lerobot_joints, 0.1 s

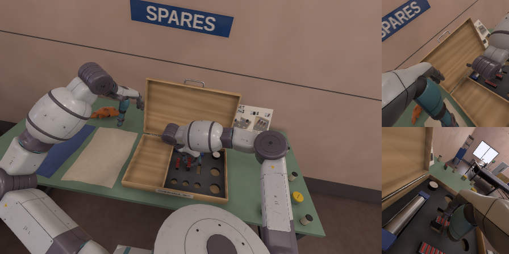R joints 148 4 -114 90 -76 105 -14, 706 69 80, 1 0 -100, 1 -100 0, 15, tips 21 39 153, 29 74 155, 5 75 154. L joints 133 68 -56 105 91 -92 18, 681 377 381, 1 0 -100, -94 33 -1, 119, tips 21 14 152, 30 -130 154, 6 -130 154. Torso joints 276. Base. Camera 62 102 928, 74 0 -67, 11 -98 13
{"right_j1.pos": 147.8, "right_j2.pos": 4.1, "right_j3.pos": -114.2, "right_j4.pos": 89.5, "right_j5.pos": -76.1, "right_j6.pos": 105.3, "right_j7.pos": -13.7, "right_grip.pos": 12, "right_thumb_x.pos": 20.9, "right_thumb_y.pos": 39.3, "right_thumb_z.pos": 152.8, "right_index_x.pos": 29.3, "right_index_y.pos": 73.9, "right_index_z.pos": 154.7, "right_middle_x.pos": 5.5, "right_middle_y.pos": 74.8, "right_middle_z.pos": 154.0, "left_j1.pos": 133.2, "left_j2.pos": 68.4, "left_j3.pos": -56.4, "left_j4.pos": 105.2, "left_j5.pos": 91.5, "left_j6.pos": -92.1, "left_j7.pos": 18.3, "left_grip.pos": 100, "left_thumb_x.pos": 21.4, "left_thumb_y.pos": 13.7, "left_thumb_z.pos": 151.9, "left_index_x.pos": 29.9, "left_index_y.pos": -129.6, "left_index_z.pos": 153.6, "left_middle_x.pos": 5.8, "left_middle_y.pos": -130.1, "left_middle_z.pos": 154.5, "t1.pos": 276.1, "forward.pos": 0.0, "left.pos": 0.0, "turn_left.pos": 0.0}

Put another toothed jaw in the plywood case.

{"right_j1.pos": 147.7, "right_j2.pos": 4.1, "right_j3.pos": -114.1, "right_j4.pos": 89.6, "right_j5.pos": -76.2, "right_j6.pos": 105.1, "right_j7.pos": -13.6, "right_grip.pos": 0, "right_thumb_x.pos": 23.3, "right_thumb_y.pos": 58.8, "right_thumb_z.pos": 146.9, "right_index_x.pos": 29.0, "right_index_y.pos": 59.8, "right_index_z.pos": 149.8, "right_middle_x.pos": 5.9, "right_middle_y.pos": 69.8, "right_middle_z.pos": 152.0, "left_j1.pos": 133.2, "left_j2.pos": 68.5, "left_j3.pos": -56.4, "left_j4.pos": 105.3, "left_j5.pos": 91.5, "left_j6.pos": -92.2, "left_j7.pos": 18.3, "left_grip.pos": 100, "left_thumb_x.pos": 21.5, "left_thumb_y.pos": 13.6, "left_thumb_z.pos": 151.9, "left_index_x.pos": 29.9, "left_index_y.pos": -129.6, "left_index_z.pos": 153.6, "left_middle_x.pos": 5.8, "left_middle_y.pos": -130.1, "left_middle_z.pos": 154.5, "t1.pos": 276.3, "forward.pos": 0.1, "left.pos": -0.1, "turn_left.pos": 0.0}
